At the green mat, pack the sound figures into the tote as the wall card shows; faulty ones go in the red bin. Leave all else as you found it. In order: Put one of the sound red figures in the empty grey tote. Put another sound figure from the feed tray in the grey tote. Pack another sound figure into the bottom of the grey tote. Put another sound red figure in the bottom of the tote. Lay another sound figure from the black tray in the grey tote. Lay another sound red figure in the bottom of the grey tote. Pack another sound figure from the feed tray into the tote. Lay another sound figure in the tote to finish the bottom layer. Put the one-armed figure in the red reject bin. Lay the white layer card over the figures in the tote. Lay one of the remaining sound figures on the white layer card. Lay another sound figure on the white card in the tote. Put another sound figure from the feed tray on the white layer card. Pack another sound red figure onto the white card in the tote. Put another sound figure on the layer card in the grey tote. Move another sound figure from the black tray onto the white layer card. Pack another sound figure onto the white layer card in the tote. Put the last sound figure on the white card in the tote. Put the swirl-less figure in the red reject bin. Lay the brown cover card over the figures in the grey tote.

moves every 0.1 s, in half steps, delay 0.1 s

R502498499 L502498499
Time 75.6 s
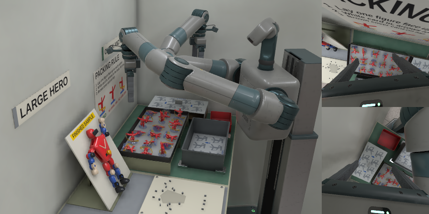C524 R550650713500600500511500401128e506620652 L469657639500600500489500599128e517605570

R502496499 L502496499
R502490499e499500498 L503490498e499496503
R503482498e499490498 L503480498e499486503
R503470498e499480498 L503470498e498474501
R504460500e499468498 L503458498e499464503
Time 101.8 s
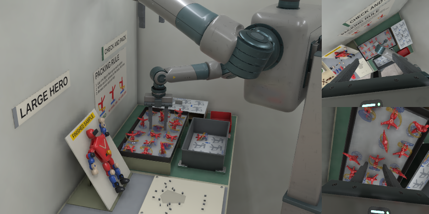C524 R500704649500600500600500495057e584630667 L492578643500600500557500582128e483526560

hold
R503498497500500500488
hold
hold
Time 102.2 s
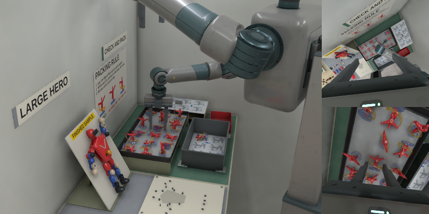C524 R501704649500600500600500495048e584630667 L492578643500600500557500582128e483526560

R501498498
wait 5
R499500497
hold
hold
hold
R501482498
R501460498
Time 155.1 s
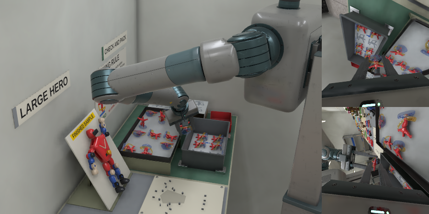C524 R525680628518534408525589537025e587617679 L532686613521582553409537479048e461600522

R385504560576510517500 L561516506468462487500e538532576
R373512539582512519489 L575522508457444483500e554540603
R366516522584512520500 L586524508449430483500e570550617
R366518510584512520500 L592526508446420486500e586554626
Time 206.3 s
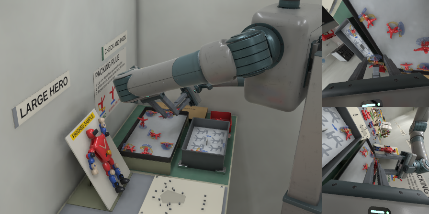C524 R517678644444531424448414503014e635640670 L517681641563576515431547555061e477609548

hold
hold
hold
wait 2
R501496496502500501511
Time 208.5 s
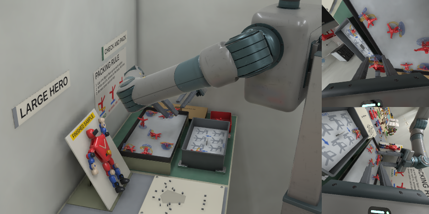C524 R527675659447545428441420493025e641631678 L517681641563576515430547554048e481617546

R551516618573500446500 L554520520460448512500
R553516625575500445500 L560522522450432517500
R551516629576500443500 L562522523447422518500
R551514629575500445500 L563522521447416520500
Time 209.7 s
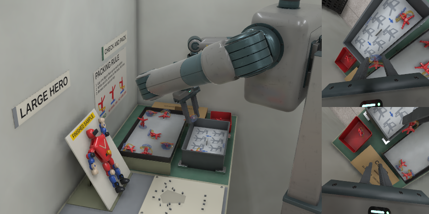C524 R544681705500600499412500453025e629607692 L543692652524596510431524432048e496615566

L559518520483410524500
L555516519489420521500
L549512517492436516500
L542510512496456511500
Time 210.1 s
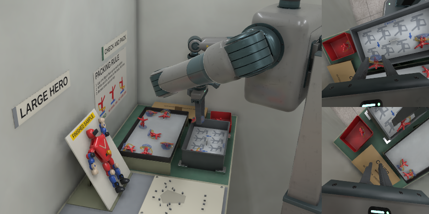C524 R545681705500600500412500453025e629607693 L552695655508599507469509405048e508616575

L531506508
L520502504499488504500
hold
hold
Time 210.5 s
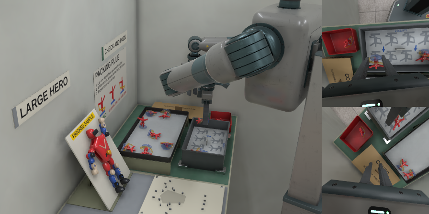C524 R545681705500600500412500453025e629607693 L558697657501600506487506401048e516616579

hold
hold
L501510496
L501524498
L499540497
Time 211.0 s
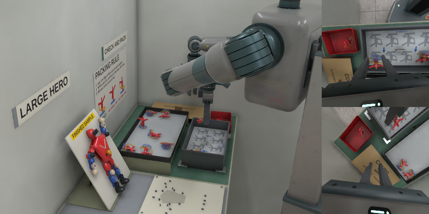C524 R544681705500600500412500453025e629607693 L558697658501600506488506401048e517616580

L499538497
L501528496
hold
hold
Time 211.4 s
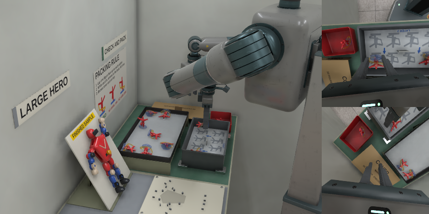C524 R545681705500600500412500453025e629607693 L558703658501600505488505401048e519619579

hold
hold
R501500498
R501508498e495518496 L501508498e504514499
R501522496e495532496 L499522497e504528499
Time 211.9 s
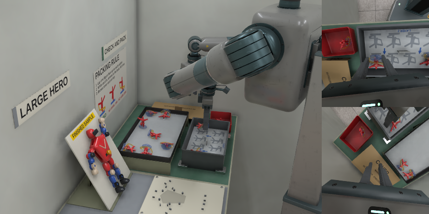C524 R545682705500600500412500453025e629607693 L558704658501600506488506401048e519619579

R501534496e494544498 L499534497e504542499
R499536496e494542498 L499536497e502540501
R499524497
L501512496
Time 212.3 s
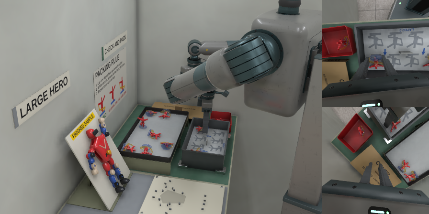C524 R545687705500600500412500453025e629612692 L558709658501600506488506401048e520624579

hold
hold
hold
hold
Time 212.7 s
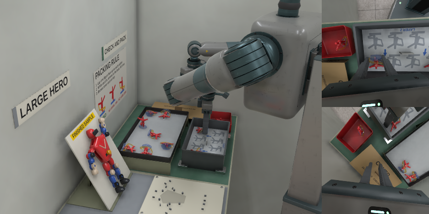C524 R544687705500600500412500453025e629614692 L558710658501600506488506401048e519626579

hold
L501498498500500500510
L501498498500500500506
hold
hold
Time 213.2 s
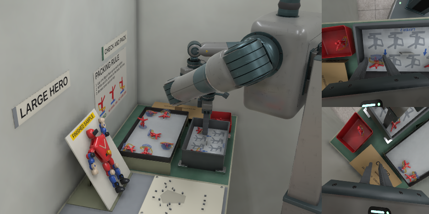C524 R544688705500600500412500453025e629614692 L558710658501600505488506401054e520626579

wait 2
R492498485500502500489 L499478496
R481498468500504500500 L500460494
R458496437501512504500 L492434485
R438496407502520507500 L484424467
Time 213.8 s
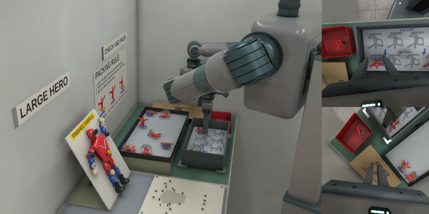C524 R544688704500600500412500453014e628615692 L558708658501600505488506401054e519625579

R421496383502532511500 L460428430
R411496369502540513500 L440444391
R407494363501544515500 L422460362
R404494360501546517500e425560458 L415472345498500499500
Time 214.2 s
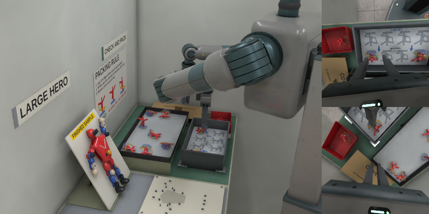C524 R533688689495600501406496466014e621619690 L554697650501600506488506401054e507622574

R402494357501546517500e420562450 L413478340
R404494358498546518500e416564442 L411482339496500501500
R404494360498546518500e412562436 L411482339
R403494362496546520500e409560431 L411484337
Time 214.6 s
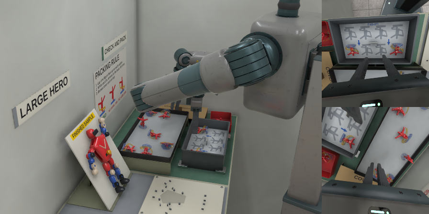C524 R518687668488599504401488489014e610628683 L541694627501600506488506401054e488623556

R405494362496544518500e407558424 L411486337496500501500
R410496366494542517500 L411488337494500500500
R420496380495534515500 L411488337
R433496399496526511500 L411488337
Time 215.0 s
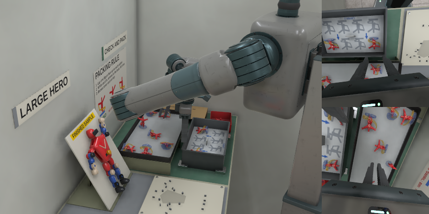C524 R504687648480598506403479512014e596637672 L527691604500600505488505401054e473622535

R451496426497516508500 L413488338e440464328
R467496449 L413488340496500501500
R482496471 L414488340
L414488342496500501500
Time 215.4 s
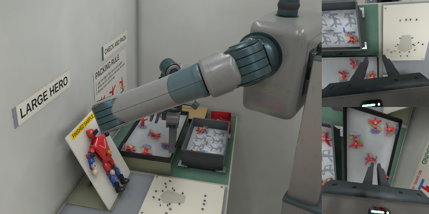C524 R495686634476597506406475524014e587641664 L513690579501600503488503401054e463617509

L415490345e486442316
L416490347496500501500
L424490363
L436492382
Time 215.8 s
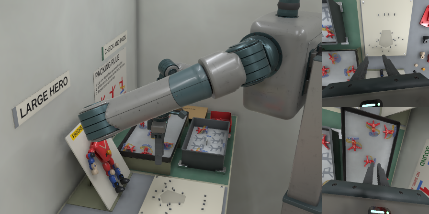C524 R493686633475597506406474524014e585641663 L500688556500600502488502401054e460609481

L454494411
L470496439
L484496465
L492496485
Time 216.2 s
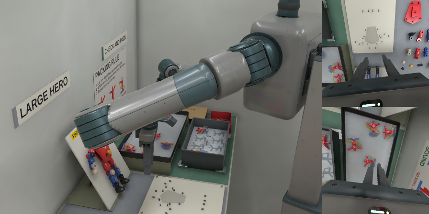C524 R493686632475597506406474524014e585641663 L491688540500600501488501401054e463603461

hold
hold
hold
hold
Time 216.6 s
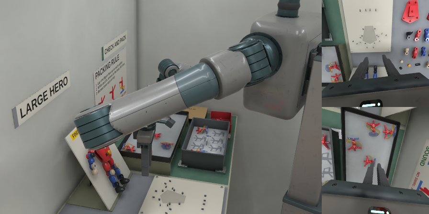C524 R493686633475597506406475524014e585641663 L490687538500600501488501401054e463602459

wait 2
R506498502 L506498502
L505498504
hold
R504498501
hold
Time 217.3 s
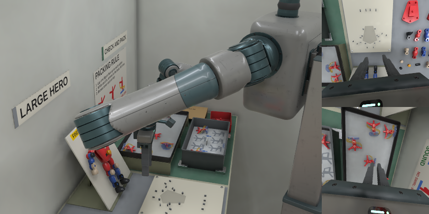C524 R494686633475597506406474524014e585641663 L490687538500600500488501401054e463602459

hold
R499510502
R497524503
R492544504
R488556504
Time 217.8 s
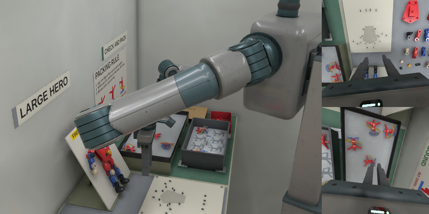C524 R493688633475597506406475524014e586642663 L490687538500600500488501401054e463602460

R488556504
R488552504
R493538502e501516484
R496526501
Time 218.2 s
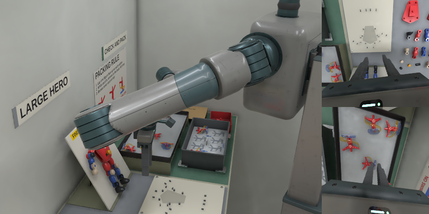C524 R491697634476597506406475524014e586644661 L490687538500600500488501401054e463602460

hold
hold
R502502501
R502500501
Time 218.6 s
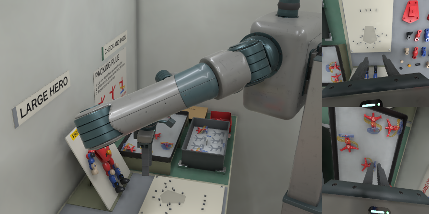C524 R490699634475597506406475524014e586645659 L490687538500600500488501401054e463602460

R502500501501500503487
hold
hold
R504498499500500500500
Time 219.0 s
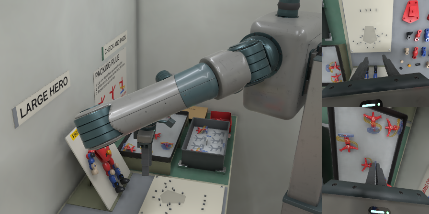C524 R490700634475596507407474524004e586645659 L490687538500600500488501401054e463602460

hold
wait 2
R502480501 L504488512503504499507
R503462499495498503500 L506478527506512494500e492486512
R502434488482486515500 L509464549519528487500e492476504
